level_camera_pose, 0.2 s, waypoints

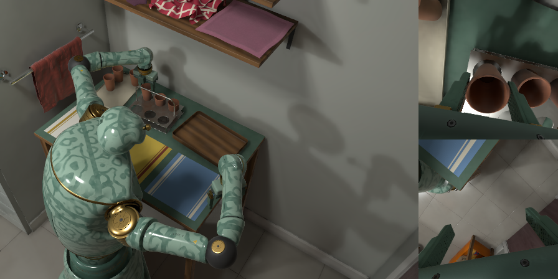R 157 1239 800, 0 100 1, 92 0 38, 110. L -201 1355 1508, 3 100 7, 90 0 -44, 55. Base. Camera 1455, 6 75 66, 100 -8 0
R539810450500600501592500538110 L450839627503600507590500456055 B500500500

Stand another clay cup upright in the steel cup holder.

L450845627504600508590500456046
